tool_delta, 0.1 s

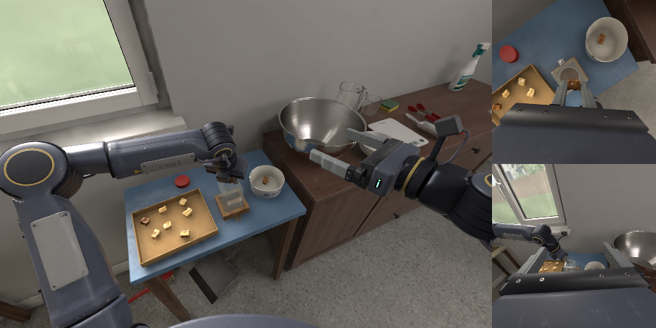R 174 280 333, -64 16 75, 77 8 64, 110. L -47 531 465, 8 94 32, 97 0 -24, 25. Base. Camera 706, 0 71 71, 100 0 0

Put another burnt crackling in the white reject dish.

R500500500500500500500 L536533519501503499490 B500500500
